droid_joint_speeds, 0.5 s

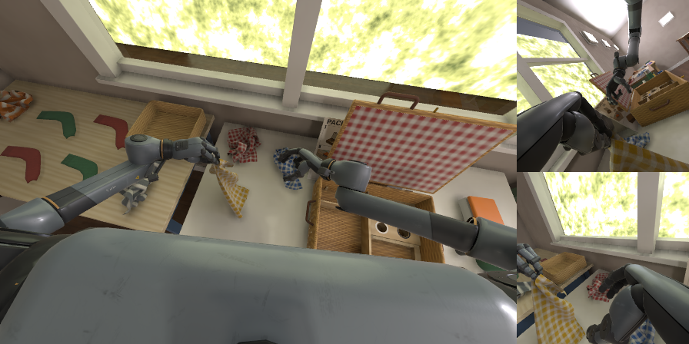R joints 19 66 -68 119 10 -11 95, 430 -54 1022, -16 70 -70, 98 22 0, 57, tips 17 10 123, 27 84 125, 6 84 125, -13 40 67. L joints -1 63 -35 93 -33 50 66, 432 190 1031, 15 -56 -82, -22 78 -58, 0, tips 14 -39 124, 24 -48 124, 6 -50 125, -14 -43 56. Torso joints 867. Base. Head 6 63. Camera 113 6 1601, 45 5 -89, 10 -99 0

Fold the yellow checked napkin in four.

[0.00, 0.00, 0.00, 0.00, 0.00, 0.00, 0.00, 0.40, 0.000, 0.000, 0.000, 0.000, 0.000, 0.000, 0.000, 0.000, 0.000, 0.000, 0.000, 0.000, 0.23, -0.04, -0.03, -0.10, 0.13, 0.47, 0.01, 1.00, 0.000, 0.000, 0.000, 0.000, 0.000, 0.000, 0.000, 0.000, 0.000, 0.000, 0.000, 0.000, 0.000, 0.000, 0.000, 0.000, 0.00, 0.00]
